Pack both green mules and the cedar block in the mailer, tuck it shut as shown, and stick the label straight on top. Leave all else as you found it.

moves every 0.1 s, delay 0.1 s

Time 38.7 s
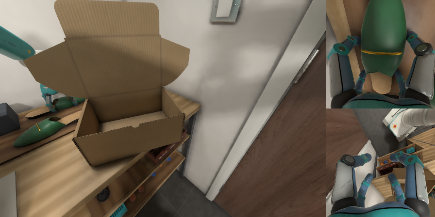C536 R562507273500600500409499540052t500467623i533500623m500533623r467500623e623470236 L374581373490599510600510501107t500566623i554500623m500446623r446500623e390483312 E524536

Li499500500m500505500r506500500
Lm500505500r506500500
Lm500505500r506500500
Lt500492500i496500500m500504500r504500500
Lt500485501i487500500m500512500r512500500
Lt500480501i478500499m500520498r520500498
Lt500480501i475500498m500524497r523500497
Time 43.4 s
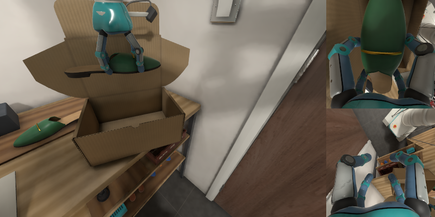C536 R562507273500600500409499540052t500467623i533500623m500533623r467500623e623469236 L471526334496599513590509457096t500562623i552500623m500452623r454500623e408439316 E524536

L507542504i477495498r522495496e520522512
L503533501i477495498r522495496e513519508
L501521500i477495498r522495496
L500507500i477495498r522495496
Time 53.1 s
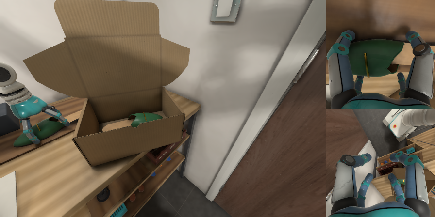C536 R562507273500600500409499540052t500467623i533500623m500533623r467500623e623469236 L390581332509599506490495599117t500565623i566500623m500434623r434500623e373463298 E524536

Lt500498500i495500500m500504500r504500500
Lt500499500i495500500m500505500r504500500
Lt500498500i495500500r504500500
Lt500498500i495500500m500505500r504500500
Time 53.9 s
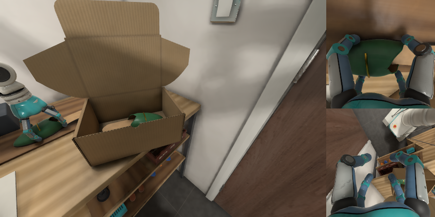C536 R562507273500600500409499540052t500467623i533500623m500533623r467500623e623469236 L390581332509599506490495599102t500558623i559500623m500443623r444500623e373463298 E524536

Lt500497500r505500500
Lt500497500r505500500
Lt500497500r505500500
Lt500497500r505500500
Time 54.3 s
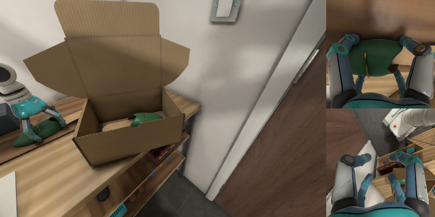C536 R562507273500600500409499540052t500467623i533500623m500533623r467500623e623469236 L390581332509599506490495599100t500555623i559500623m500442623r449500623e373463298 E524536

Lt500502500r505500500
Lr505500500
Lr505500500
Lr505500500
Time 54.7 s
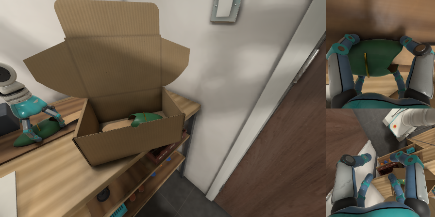C536 R562507273500600500409499540052t500467623i533500623m500533623r467500623e623469236 L390581332509599506490495599101t500556623i559500623m500442623r455500623e373463298 E524536

Lr505500500
Lt500494500i491500501m500508501r507500499
Lt500487500i482500501m500517501r515500498
Lt500483499i475500499m500525499r522500495
Li476500499m500523499
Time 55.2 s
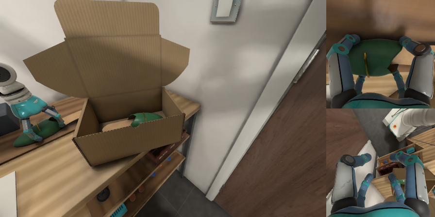C536 R562507273500600500409499540052t500467623i533500623m500533623r467500623e623469236 L390581332509599506490495599096t500553623i557500623m500444624r457500623e373463298 E524536

L500492500
L500481500
L498472498
L495469494500501500500
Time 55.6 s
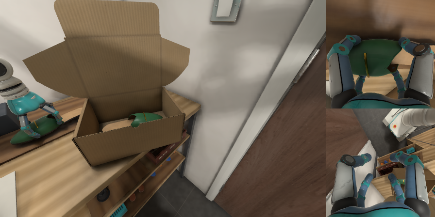C536 R562507273500600500409499540052t500467623i533500623m500533623r467500623e623469236 L390576332509599506490495599094t500552623i557500623m500445623r458500623e372461296 E524536

L491472483499504499500
L485477469499506497500
L485479459498507495500
L493478454497507494500
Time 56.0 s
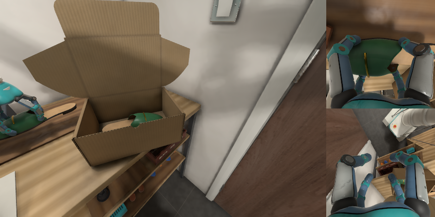C536 R562507273500600500409499540052t500467623i533500623m500533623r467500623e623469236 L385565322512599504496497600094t500552623i557500623m500445623r458500623e365453284 E524536

L507476458496508493500
L523474466495508492500
L535475476496507492500
L542477485497507492500
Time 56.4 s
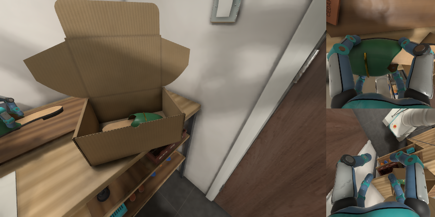C536 R562507273500600500409499540052t500467623i533500623m500533623r467500623e623469237 L391555306523597496507502600094t500552623i557500623m500445623r458500623e360446268 E524536

L546479492497508493500
L549481497498508495500
L550484502500507497500
L550485505502507499500
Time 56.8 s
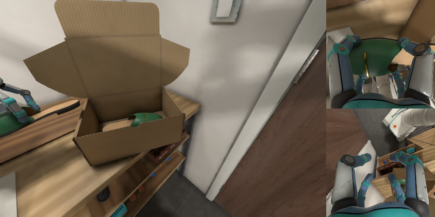C536 R562507273500600500409499540052t500467623i533500623m500533623r467500623e623469236 L412547303530595490519504598094t500552623i557500623m500445623r458500623e360446268 E524536

L551487507503507501500
L551488509504507503500
L550490511505507505500
L550491513505507506500e530509551
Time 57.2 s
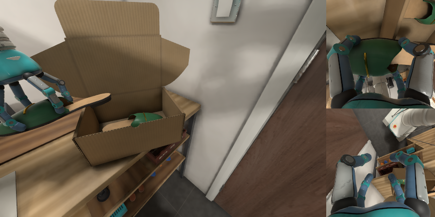C536 R562507273500600500409499540052t500467623i533500623m500533623r467500623e623469236 L431542306527596491529501596094t500552623i557500623m500445623r458500623e365449282 E524536

L551493515506508506500
L550495516506508506500
L548499516504506506500
L547502518503504505500
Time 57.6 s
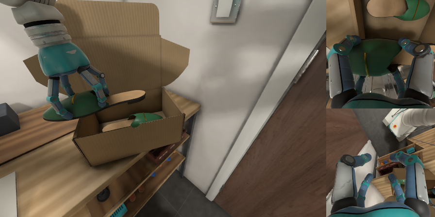C536 R562507273500600500409499540052t500467623i533500623m500533623r467500623e623470236 L456540314515599497541496591094t500552623i557500623m500445623r458500623e381454304 E524536

L539506516503502503500e543508528
L528509511e532507518
L515508506
L505503502
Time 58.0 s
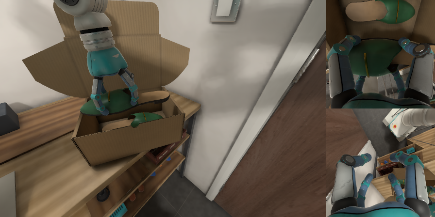C536 R562507273500600500409499540052t500467623i533500623m500533623r467500623e622470236 L471544320511599500544495590094t500552623i557500623m500445623r458500623e399458317 E524536

L500500499500500500500
hold
hold
L499513499
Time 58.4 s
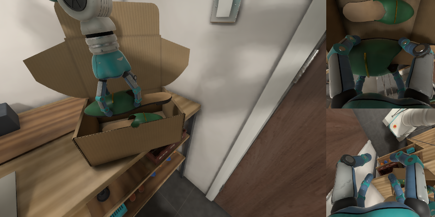C536 R562507273500600500409499540052t500467623i533500623m500533623r467500623e623469236 L471544320511599500544495590094t500552623i557500623m500445623r458500623e401459319 E524536

L499529499i477499500m499522499r521499496
L500539499i477499500m499522499r521499496
L500543499501500501500i477499500m499522499r521499496
L499543499i477499500m499522499r520499496e514527505
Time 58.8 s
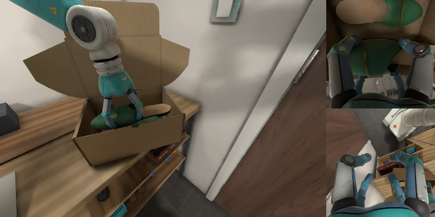C536 R562507273500600500409499540052t500467623i533500623m500533623r467500623e623469236 L471558320511599500544495590094t500552623i557500623m500445623r458500623e403466320 E524536

L500539499i477499499m499522499r520499495
L500534499i477499499m499522499r520499495
L500529499i477499499m499522499r520499495
L499521499i477499500m499522499r520499496
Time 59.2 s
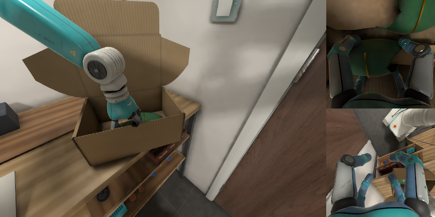C536 R562506273500600500409499540052t500467623i533500623m500533623r467500623e623469236 L471575320510600500544495590094t500552623i557500623m500445623r458500623e408477322 E524536

L499513499i477499500m499522499r520499496
L500506498i477499500m499522499r520499496
Li477499499m498522499r520499496
Li477499499m498522499r520499496
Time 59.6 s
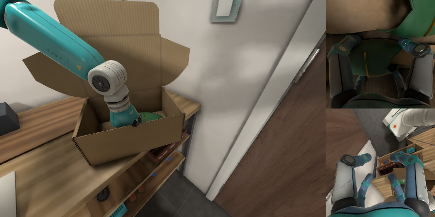C536 R562506273500600500409499540052t500467623i533500623m500533623r467500623e623469236 L471581320510600501544495590094t500552623i557500623m500445623r458500623e410482321 E524536

Li477499499m498522499r520499496
Lt500489500i483499500m499516500r515499497
Lt500496500i494500500m500506500r505500499
Lt500501500i501500500m500499500r499500500
Lt500502500i502500500m500498500r498500500
Lt500503500i503500500m500497500r497500500
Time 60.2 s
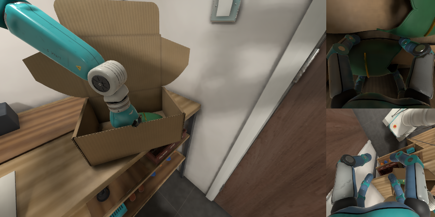C536 R562506273500600500409499540052t500467623i533500623m500533623r467500623e623469236 L471581320510600501544495590096t500553623i558500623m500444623r457500623e410482321 E524536

Lt500505500i504500500m500496500r496500500
Lt500511500i511500500m500489500r481500500
Lt500512499i508500500m500491500r481500500
Lt500513499i503500500m500496500
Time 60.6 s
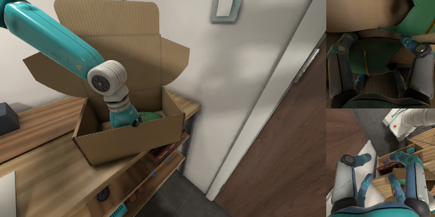C536 R562506273500600500409499540052t500467623i533500623m500533623r467500623e623469236 L471581320510600501544495590105t500557623i563500623m500439623r451500623e410482321 E524536

Lt500509498i498500500m500498499
Li497500500m500499499
Li498500500r498500500
L500497500
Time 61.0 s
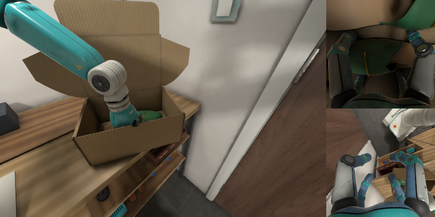C536 R562506273500600500409499540052t500467623i533500623m500533623r467500623e623469236 L471581320510600501544495590121t500569622i565500623m500435624r437500623e410482321 E524536

L500487500t500501500m500498499
L500475500t500499500
L499468501t500497501m500500499e493478500
L498464502t500495501m500501500e494473500
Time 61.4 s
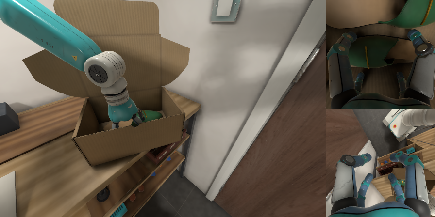C536 R562507273500600500409499540052t500467623i533500623m500533623r467500623e623469236 L471574321510600501544495590122t500569622i565500623m500434623r435500623e408479321 E524536

L498457505t500496501
L497452506m500501501
L496450501499498500500
L493453493499494500500
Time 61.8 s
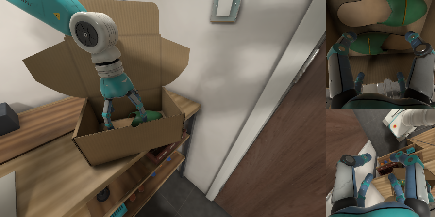C536 R562507273500600500408499540052t500467623i533500623m500533623r467500623e623469236 L470555323510599501543495590117t500565623i565500623m500435623r435500623e404466320 E524536

L482465483498488501500
L470479474496484501500e471483482
L460490475495483501500
L455496481495483501500
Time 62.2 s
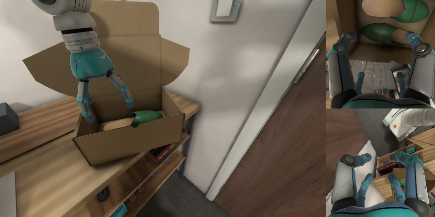C536 R562507273500600500409499540052t500467623i533500623m500533623r467500623e623469236 L461542315510600499525499597116t500565623i565500623m500435623r435500623e393456314 E524536

L452500486494483502500
L451502489493483502500
L451504492494483502500
L450505494495483502500
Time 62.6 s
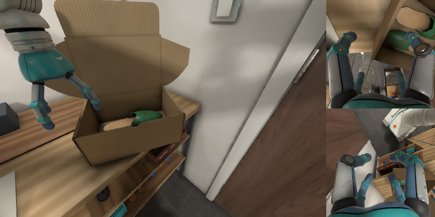C536 R562507273499600500409499540052t500467623i533500623m500533623r467500623e623469236 L440543309509599492499508600116t500565623i565500623m500435623r435500623e376453300 E524536

L449505495495483503500
L449505496496483504500
L449506496498483504500
L448506497500482504500
